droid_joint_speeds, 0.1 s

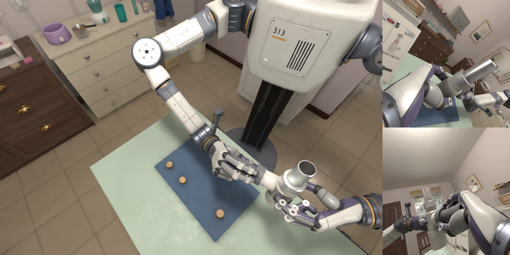R joints 82 30 -121 102 92 61 35, 501 74 1073, 0 100 2, 72 -2 70, 40, tips 16 18 124, 24 73 125, 5 74 125, -10 44 56, -22 41 51. L joints 18 53 -15 112 108 -45 42, 504 157 1077, -16 -97 -18, -98 14 13, 44, tips 10 -16 124, 24 -74 125, 7 -76 125, -10 -42 56, -22 -41 51. Torso joints 715. Base. Camera 720 55 1529, -44 -35 -83, -57 82 -4

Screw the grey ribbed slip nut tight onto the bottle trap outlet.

[0.32, 0.22, 0.12, 0.69, 1.82, -0.85, 0.29, 0.74, 0.000, 0.000, 0.000, 0.000, 0.000, 0.000, 0.000, 0.000, 0.000, 0.000, 0.000, 0.000, 0.000, 0.000, 0.000, 0.00, 0.00, 0.00, 0.00, 0.01, 0.00, 0.00, 0.70, 0.000, 0.000, 0.000, 0.000, 0.000, 0.000, 0.000, 0.000, 0.000, 0.000, 0.000, 0.000, 0.000, 0.000, 0.000, -0.004, 0.000, 0.000, 0.00]
